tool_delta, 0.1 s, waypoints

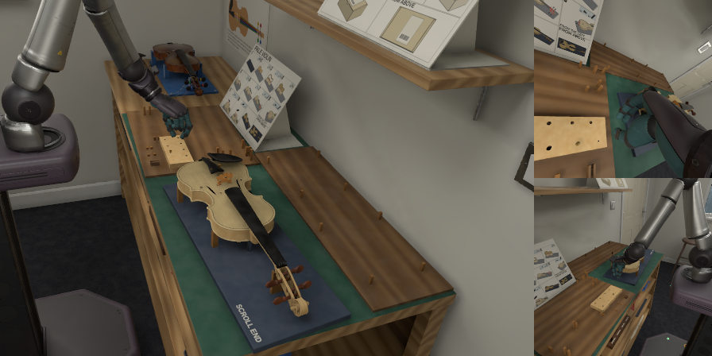R -227 650 1309, 8 100 1, 98 -8 -16, 15, tips 15 32 124, 24 62 125, 7 62 125, -10 40 66, -22 40 59. Base. Camera 775, 4 52 86, 100 -8 0

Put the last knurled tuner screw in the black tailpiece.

R511486507500501483501t500501500i500500500m500501500r500500500l500500500 B500501500
